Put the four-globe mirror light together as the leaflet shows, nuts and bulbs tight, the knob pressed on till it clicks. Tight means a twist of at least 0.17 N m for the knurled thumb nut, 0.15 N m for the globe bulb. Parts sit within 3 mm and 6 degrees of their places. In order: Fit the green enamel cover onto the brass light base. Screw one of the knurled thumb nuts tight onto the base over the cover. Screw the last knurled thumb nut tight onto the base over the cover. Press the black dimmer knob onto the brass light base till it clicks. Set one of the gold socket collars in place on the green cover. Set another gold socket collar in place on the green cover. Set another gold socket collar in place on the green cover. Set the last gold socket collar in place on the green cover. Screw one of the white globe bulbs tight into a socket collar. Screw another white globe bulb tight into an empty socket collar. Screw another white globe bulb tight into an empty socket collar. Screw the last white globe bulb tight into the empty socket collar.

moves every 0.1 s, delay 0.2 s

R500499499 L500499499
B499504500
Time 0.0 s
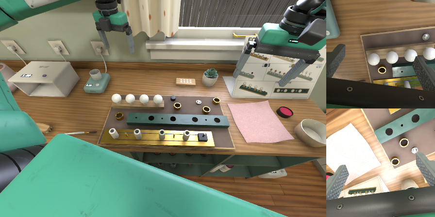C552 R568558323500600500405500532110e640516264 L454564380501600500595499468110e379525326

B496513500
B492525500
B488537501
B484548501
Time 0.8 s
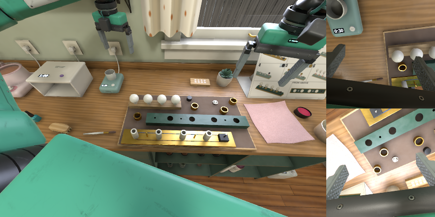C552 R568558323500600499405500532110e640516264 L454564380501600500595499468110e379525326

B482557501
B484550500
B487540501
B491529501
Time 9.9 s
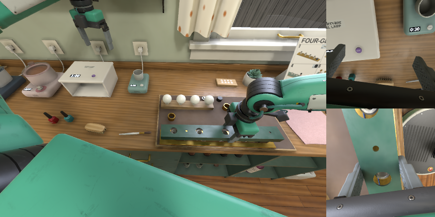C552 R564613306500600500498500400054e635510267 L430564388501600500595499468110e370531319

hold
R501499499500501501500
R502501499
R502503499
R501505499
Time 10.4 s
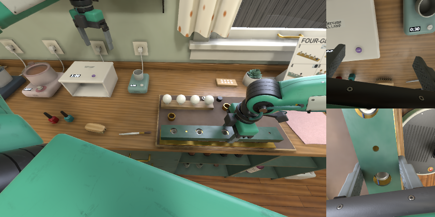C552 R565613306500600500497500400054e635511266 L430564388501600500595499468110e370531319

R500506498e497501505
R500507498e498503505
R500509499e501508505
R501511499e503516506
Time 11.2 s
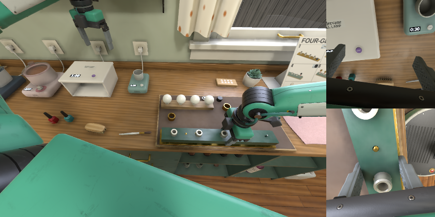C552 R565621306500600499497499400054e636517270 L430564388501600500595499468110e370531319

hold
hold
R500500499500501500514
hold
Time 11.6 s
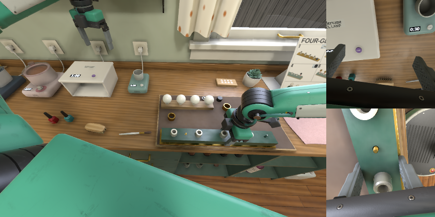C552 R565621306500600500496500400054e637518270 L430564388501600500595499468110e370531319

hold
hold
R501498498
R501489498
R501478499501499500500
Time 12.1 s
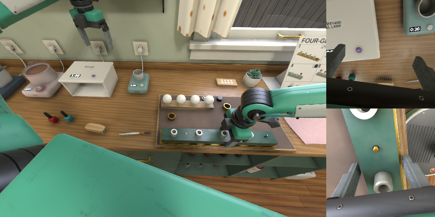C552 R565621306500600499496499400068e637517270 L430564388501600500595499468110e370531319

R503470501501496500500
R505470504500490500500
R512476512500480500500
R518485519500469500471
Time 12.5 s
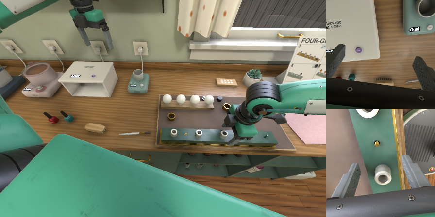C552 R566612307500600500500500400068e638513264 L430564388501600500595499468110e370531319

R524493525500459500500e509512495
R528498529500453500500e508514498
R530500531500450500500e508516500
R530500532501449500500e507517501
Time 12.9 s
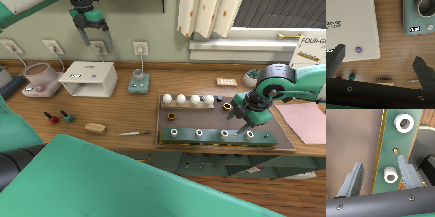C552 R575607317500600499554500416039e642517261 L430564388501600500595499468110e370531319

R529500531501448500500e505516503
R529499531501448500500e503515505
R529499531501449500500e502514506
R530499531501449500500e501514508
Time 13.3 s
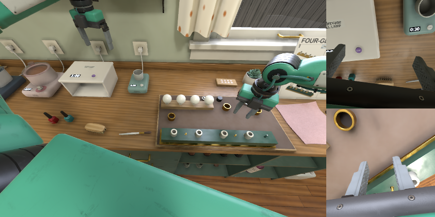C552 R585607329499600499594500465039e644524262 L430564388501600500595499468110e370531319

R530499532501449500500e499513510
R529499531501449500500e498513511
R528501530501450500500e496514514
R527502529501452500500e496513513
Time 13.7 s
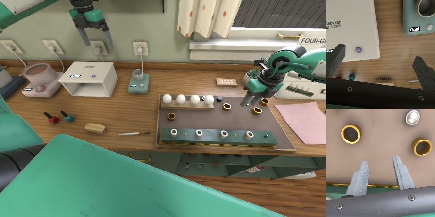C552 R597607343499600499593501536039e645529265 L430564388501600500595499468110e370531319

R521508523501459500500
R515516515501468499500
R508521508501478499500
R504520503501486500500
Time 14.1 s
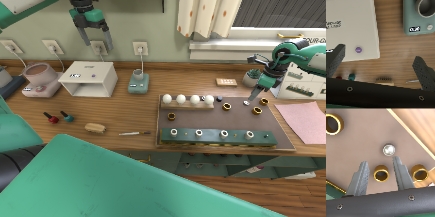C552 R607610354499600499554501584039e643535270 L430564388501600500595499468110e370531319

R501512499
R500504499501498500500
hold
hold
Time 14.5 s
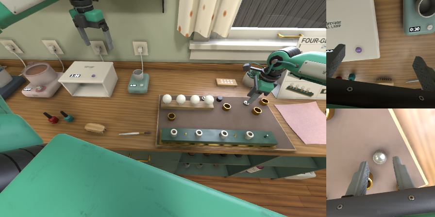C552 R609616355500600500538501592039e643538271 L430564388501600500595499468110e370531319

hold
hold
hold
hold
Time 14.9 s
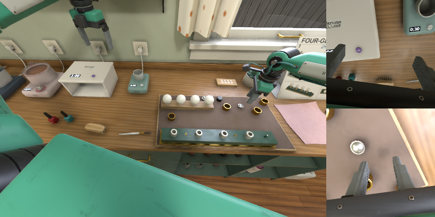C552 R609617356500600500538500593039e643538271 L430564388501600500595499468110e370531319

R498494497500485500500
R495490496500469500500
R490489493500456500500e499496500
R486492490500452500500
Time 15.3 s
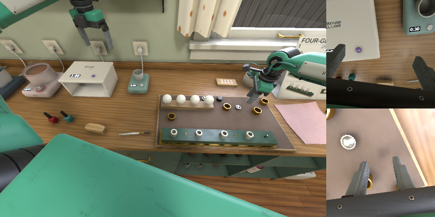C552 R608615355500600500525500597039e644538270 L430564388501600500595499468110e370531319

R485495490500457500500
R486498491500464500500
R485501490500462500500
R482504489500458500500
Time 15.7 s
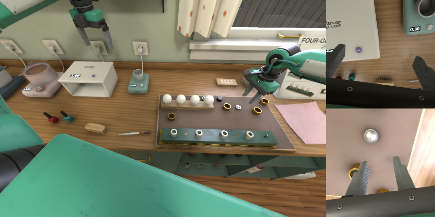C552 R602612352500600500463500593039e644537270 L430564388501600500595499468110e370531319

R485507491500462500500e499504503
R490509494500472500500e498503504
R495507496500485500500
hold
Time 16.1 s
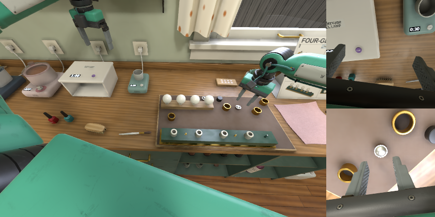C552 R596615349500600500420500560039e644539270 L430564388501600500595499468110e370531319

hold
hold
R501504498500500501500
R501510498
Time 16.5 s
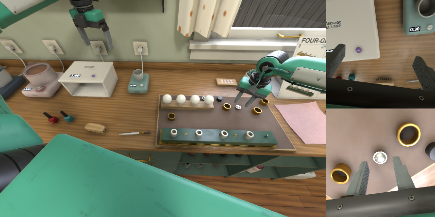C552 R595616348500600500416500554039e644539270 L430564388501600500595499468110e370531319

R501517498
R501519499
R500514499
R500507499
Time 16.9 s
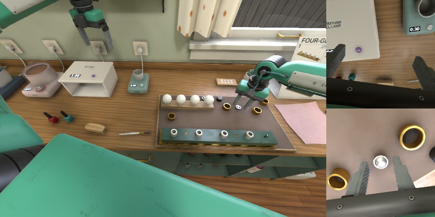C552 R595623348499600499415500553039e644543271 L430564388501600500595499468110e370531319

R500502499
hold
R501499499501500500461
hold
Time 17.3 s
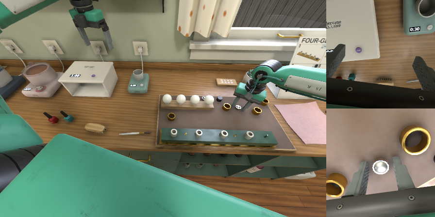C552 R595625348499600500415500553039e644544271 L430564388501600500595499468110e370531319

hold
hold
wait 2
R500489498500496500500
R499476497500492500500
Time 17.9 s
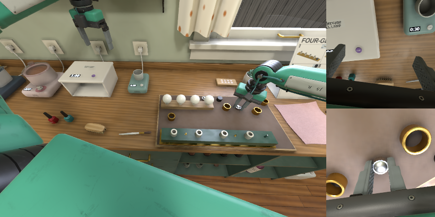C552 R595625348499600500415499553022e644544271 L430564388501600500595499468110e370531319

R496463492500485500500
R493458485500479500500e502481491
R489460477500474500500
R485468469500472500500
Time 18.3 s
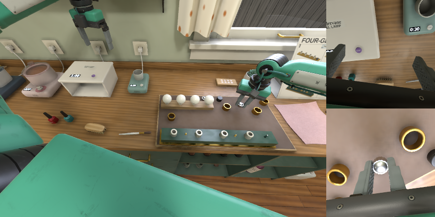C552 R594612345500600500407499535022e645538267 L430564388501600500595499468110e370531319

R481479460500470500500
R477488455500468500500
R475494452499468500500e506496486
R475498451499469499500e505496488
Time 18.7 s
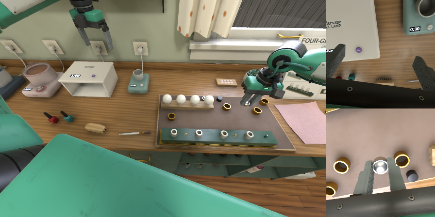C552 R588602333499600501400499499022e649535260 L430564388501600500595499468110e370531319

R476501453500470500500e504500490
R478503456500471500500e504503492
R483505466499477500500e502502497
R489505478499483500500
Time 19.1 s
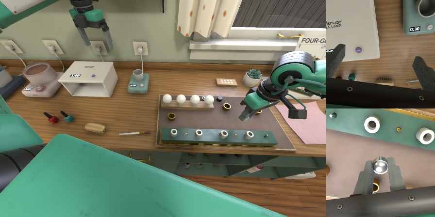C552 R578601313500600501410500456022e651534255 L430564388501600500595499468110e370531319

R495504490
R499502496500497501500
hold
R500499499500500500500
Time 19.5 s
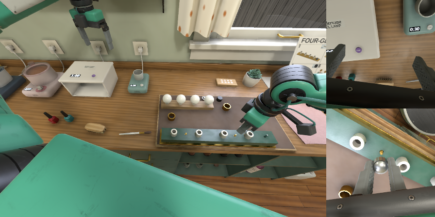C552 R574603306500600500421500438022e651534255 L430564388501600500595499468110e370531319

hold
hold
R500505499500494500500
R499511499500489500500
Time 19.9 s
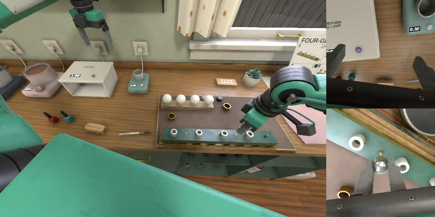C552 R573603306500600500421500438022e651534255 L430564388501600500595499468110e370531319

R499518499500491500500
R500520499
R501517499501499500500
R500512499
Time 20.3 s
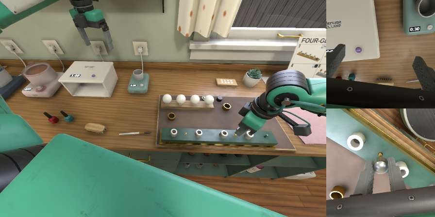C552 R573610306500600500429499430022e651538257 L430564388501600500595499468110e370531319

R500509499
R500508499500504500500
R500505499500524500500e500501502
R500501499500547500500e499497502
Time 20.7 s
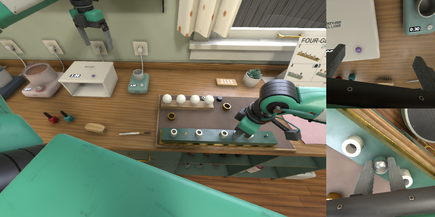C552 R573615306500600500427500431022e651541257 L430564388501600500595499468110e370531319

R500501499500559500500
R500501499500561500500e499500502
R500501499500562501500
R500501499500562501500e500499500
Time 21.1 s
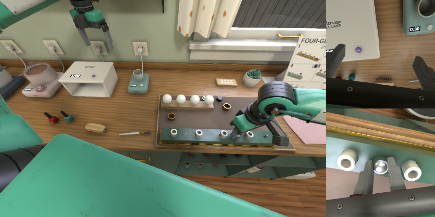C552 R573615306500600500400500499022e651540258 L430564388501600500595499468110e370531320

R500501499500562500500
R500501499500562500500
R500501499500562501500e500500500
R500501499500562501500
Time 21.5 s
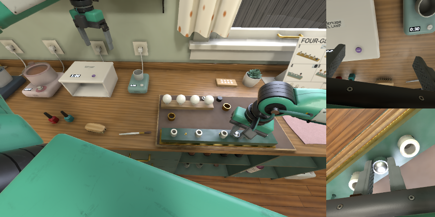C552 R573615306500600500427500569022e651540258 L430564388501600500595499468110e370531320

R500501499500562500500e500499501
R500501499501562500500
R500501499501562500500e499499501
R500501499500562501500
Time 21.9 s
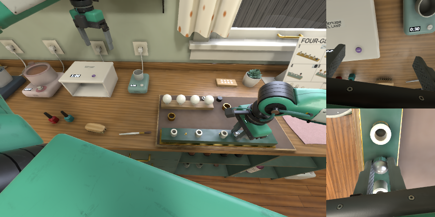C552 R573615306500600500518500598022e651539258 L430564388501600500595499468110e370531320

R500501499500562501500e498497501
R500501499500561500500
R500501499500561500500
R500501499500562500500
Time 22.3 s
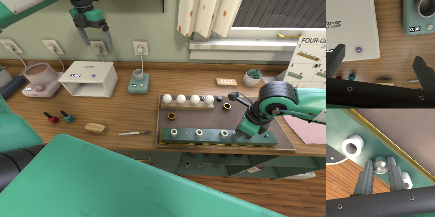C552 R573615306500600500581500558022e651538258 L430564388501600500595499468110e370531320

R500501499500562500500e499499502
R500501499500562500500
R500501499500562500500e499498502
R500501499500562500500
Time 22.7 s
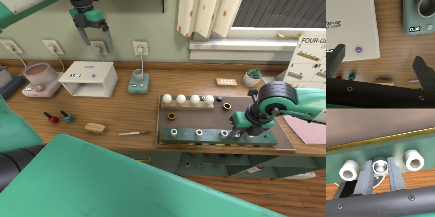C552 R573615306500600500597500475022e651538258 L430564388501600500595499468110e370531320

R500501499500562500500e499499502
R500501499500562500500
R500501499500562500500e500499501
R500501499500558500500
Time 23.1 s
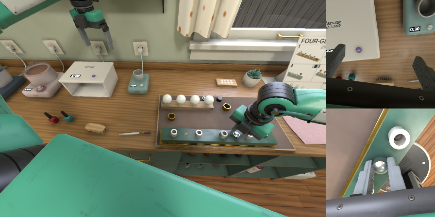C552 R573615306500600500542500409022e651538258 L430564388501600500595499468110e370531320

R500501499500537500500
R500501499500515500500
hold
hold
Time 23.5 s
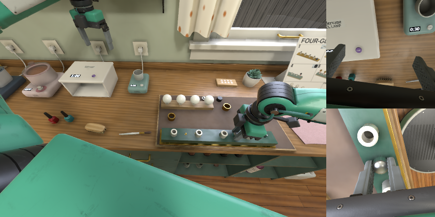C552 R573615306500600500477500403022e650537258 L430564388501600500595499468110e370531320

R500502499500500500511
hold
hold
hold
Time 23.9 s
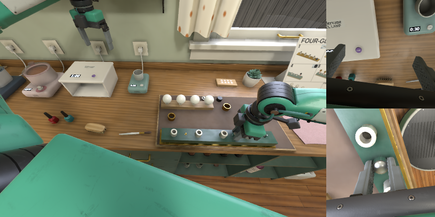C552 R573616306500600500477500403033e650538258 L430564388501600500595499468110e370531320

R500499499501496500500
R501498498501476500500e501498498
R501499498500453500500
R500499499500441500500e499500501
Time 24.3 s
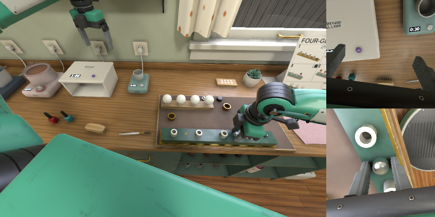C552 R573616306500600500490500400033e651537258 L430564388501600500595499468110e370531319

R500499499500438500500
R501499499500438500500
R501499499500438500500e499501501
R500499499500438500500
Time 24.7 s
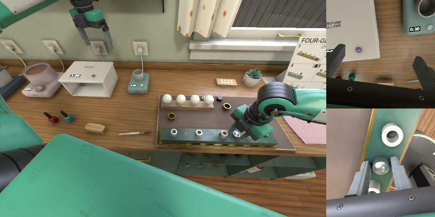C552 R573615306500600500570500428033e651538258 L430564388501600500595499468110e370531319

R500499499501438500500
R500500499501438500500e501503500
R501500499500438500500
R501499499500438500500e499499501
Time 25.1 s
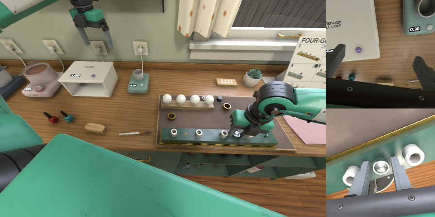C552 R573615306500600500600500509033e651539258 L430564388501600500595499468110e370531319

R501499499500439500500
R500499499500439500500
R500499499500438500500e500501501
R500499499501438500500
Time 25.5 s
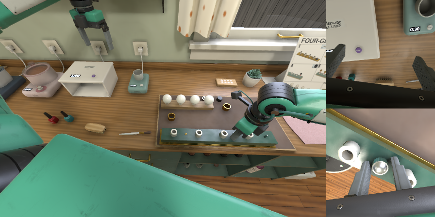C552 R573615306500600500556500583033e651539258 L430564388501600500595499468110e370531319

R500499499501438500500
R500499499500438500500e500501501
R501499499500438500500
R500499499500438499500e499499502
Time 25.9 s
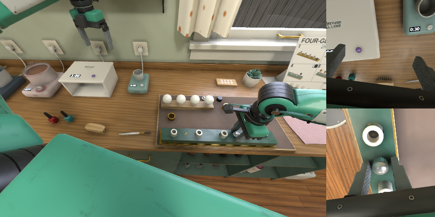C552 R573615306500600500481500598033e651540258 L430564388501600500595499468110e370531319

R500500499500441499500
R500499499500453500500
R500499499500469500467
R500500498500484500500
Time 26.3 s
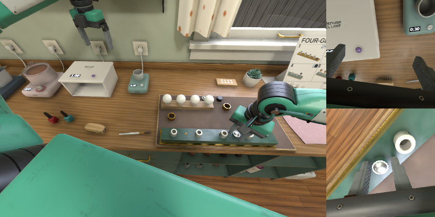C552 R573615306500600500410500545033e651540258 L430564388501600500595499468110e370531319

hold
R500500499 L500499499
R500500499500504500500e498497502
R500500499500524500500e500498501
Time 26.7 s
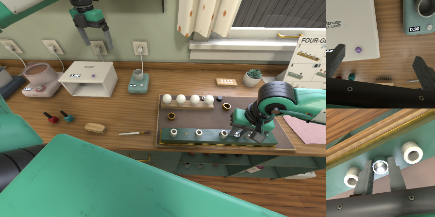C552 R573615306500600500405500531022e651540258 L430564388501600500595499468110e370531319

R500500499500545501500
R500500499500556501500e500499500
R500500499500558500500
R500500499500559500500
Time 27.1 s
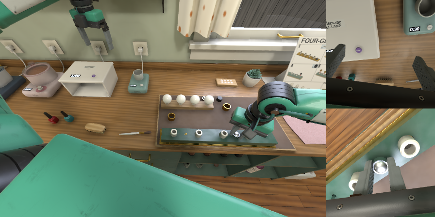C552 R573615306500600500426500568022e651540258 L430564388501600500595499468110e370531319

R500500499501559501500e500499499
R500500499501558500500
R500500499500558500500
R500500499500558500500e500500501
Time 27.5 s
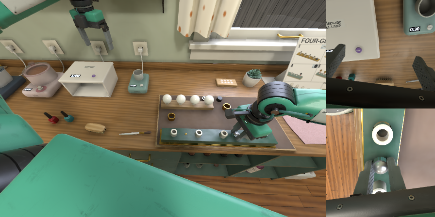C552 R573615306500600500502500600022e651539258 L430564388501600500595499468110e370531319

R500500499500559500500
R500500499500559500500e500499501
R500500499501559500500
R500500499501558500500e499498501
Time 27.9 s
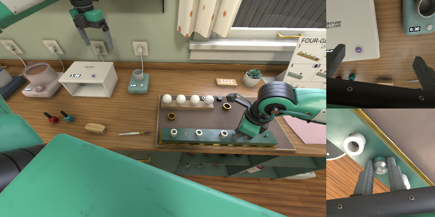C552 R573615306500600500576500566022e651539258 L430564388501600500595499468110e370531320

R500500499500558501500
R500500499500558500500e498498502
R500500499500559500500
R500500499501559500500e499498501
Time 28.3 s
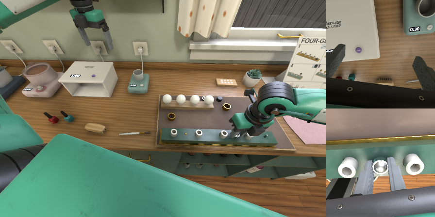C552 R573615306500600500599500488022e651538258 L430564388501600500595499468110e370531319

R500500499501558500500
R500500499500558501500e500498500
R500500499500559501500
R500500499500559500500
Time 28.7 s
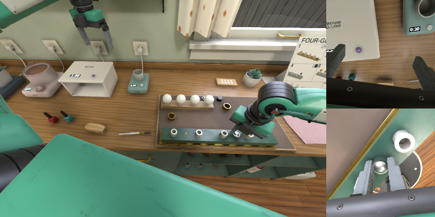C552 R573615306500600500557500418022e651537258 L430564388501600500595499468110e370531319

R500500499500554500500e500499501
R500500499500535500500
R500500499500514500500
hold
